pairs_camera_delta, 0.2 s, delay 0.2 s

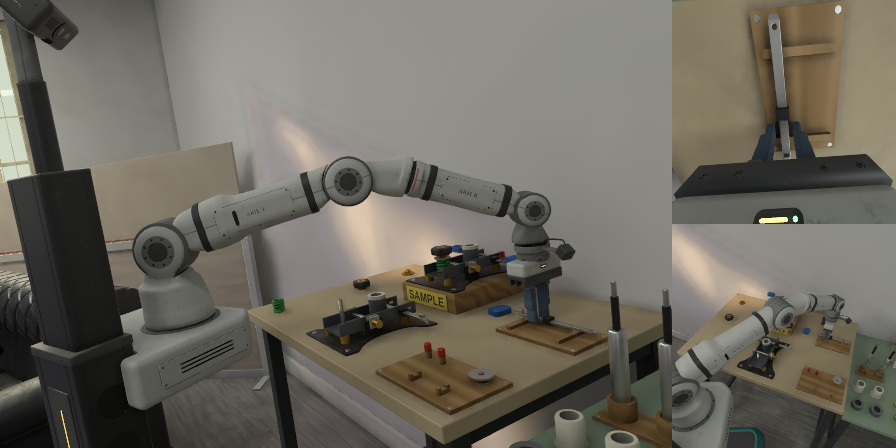R 424 188 1094, 14 98 14, -87 19 -46, 24. Base. Camera 417, -14 -98 -13

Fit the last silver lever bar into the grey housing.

position x=+1 y=+4 z=+1 rotation rx=+0.0 ry=+0.0 rz=-0.1 grip=-24
